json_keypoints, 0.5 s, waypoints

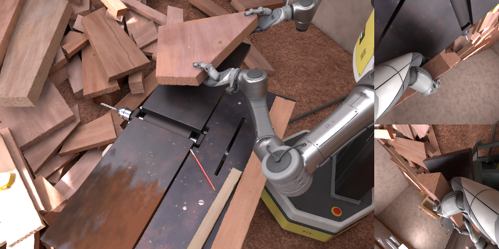R 542 -180 964, 82 41 41, 41 9 -91, 54, tips 21 62 123, 21 132 125, 3 131 130, -14 124 128. L 656 145 940, 88 -29 37, -34 16 93, 55, tips 21 -57 124, 25 -128 128, 7 -129 130, -12 -126 126. Camera 416 952 1678, 19 -58 -79, -95 -32 0
{"right": {"points": [443.6, -229.2, 914.8, 526.6, -183.3, 997.1, 556.7, -176.8, 930.0], "thumb": [21.4, 61.6, 123.1], "index": [21.1, 132.5, 125.0], "middle": [3.4, 130.7, 129.9], "ring": [-13.6, 123.9, 128.5]}, "left": {"points": [549.7, 179.0, 895.3, 643.2, 150.8, 974.5, 668.4, 138.8, 905.0], "thumb": [20.6, -57.2, 123.8], "index": [25.0, -127.6, 127.9], "middle": [7.0, -128.9, 129.9], "ring": [-12.1, -125.7, 126.5]}}

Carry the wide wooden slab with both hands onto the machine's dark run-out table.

{"right": {"points": [433.9, -229.7, 882.2, 529.7, -189.6, 948.8, 546.7, -181.4, 895.1], "thumb": [26.4, 84.0, 103.0], "index": [26.0, 108.6, 136.5], "middle": [6.9, 110.8, 135.9], "ring": [-11.6, 111.9, 132.1]}, "left": {"points": [540.4, 175.1, 869.0, 644.0, 142.5, 927.4, 657.2, 135.5, 872.1], "thumb": [26.9, -82.7, 100.9], "index": [25.2, -109.2, 135.9], "middle": [7.3, -111.7, 135.0], "ring": [-11.7, -111.6, 131.1]}}
